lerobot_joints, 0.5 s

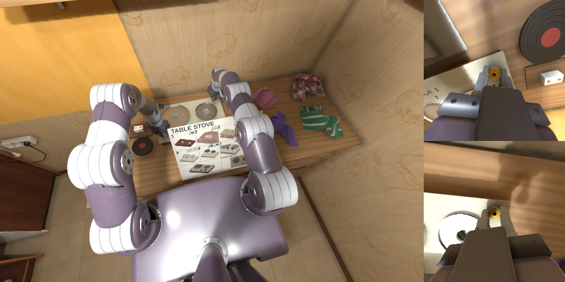R joints 1 79 6 35 2 44 -19, 689 -200 79, 26 1 -97, 28 -96 6, 27. L joints -7 45 31 75 0 29 155, 500 133 75, 1 0 -100, 53 85 0, 26. Torso joints 774. Base. Camera 8 -16 831, 46 -11 -88, -23 -97 0
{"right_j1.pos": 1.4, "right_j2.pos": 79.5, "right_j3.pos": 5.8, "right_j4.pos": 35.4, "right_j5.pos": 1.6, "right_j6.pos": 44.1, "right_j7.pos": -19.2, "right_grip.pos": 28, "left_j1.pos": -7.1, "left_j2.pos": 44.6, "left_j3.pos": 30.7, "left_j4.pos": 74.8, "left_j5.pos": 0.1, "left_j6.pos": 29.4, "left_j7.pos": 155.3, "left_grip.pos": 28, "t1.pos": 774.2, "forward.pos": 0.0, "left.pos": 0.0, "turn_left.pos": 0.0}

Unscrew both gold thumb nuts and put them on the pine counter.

{"right_j1.pos": 1.2, "right_j2.pos": 79.6, "right_j3.pos": 5.7, "right_j4.pos": 35.1, "right_j5.pos": 0.8, "right_j6.pos": 44.5, "right_j7.pos": -35.5, "right_grip.pos": 44, "left_j1.pos": -7.2, "left_j2.pos": 44.6, "left_j3.pos": 30.6, "left_j4.pos": 74.8, "left_j5.pos": 0.1, "left_j6.pos": 29.5, "left_j7.pos": 155.4, "left_grip.pos": 17, "t1.pos": 774.2, "forward.pos": 0.1, "left.pos": 0.1, "turn_left.pos": 0.0}
